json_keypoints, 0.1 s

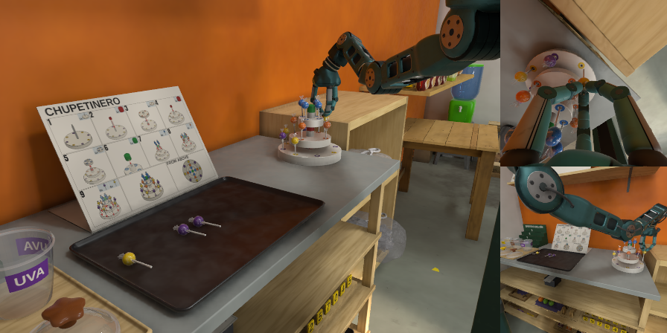R 668 -184 964, -1 -1 -100, -86 -52 1, 5, tips 0 -11 152, 11 6 152, -8 5 152. Base. Camera -341 796 1237, 79 -51 -33, -55 -84 -1
{"arm": {"points": [669.3, -182.4, 1083.9, 678.7, -177.2, 963.8, 657.2, -190.2, 964.1], "thumb": [0.0, -10.9, 152.2], "index": [10.6, 6.1, 152.0], "middle": [-8.2, 4.7, 152.2]}, "base": [0.0, 0.0, 0.000]}

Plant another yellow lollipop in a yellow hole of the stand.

{"arm": {"points": [669.8, -182.7, 1077.8, 678.0, -178.2, 957.8, 661.0, -188.6, 957.9], "thumb": [0.0, -8.3, 151.0], "index": [7.2, 4.4, 150.2], "middle": [-4.8, 2.1, 150.2]}}
